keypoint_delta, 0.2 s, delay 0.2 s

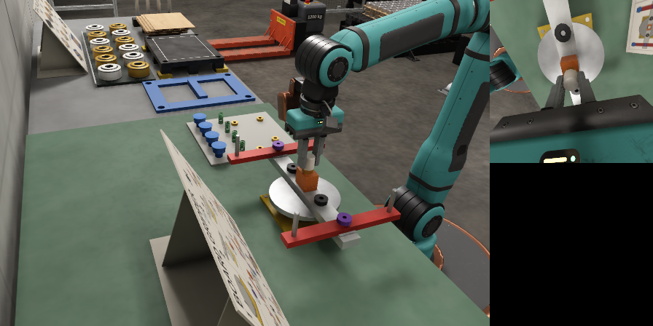R 160 490 778, 0 100 1, -92 0 -38, 24. Base. Camera 632, 2 54 84, 100 -4 0

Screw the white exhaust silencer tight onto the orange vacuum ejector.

R500500500519500506479500489 B500500500
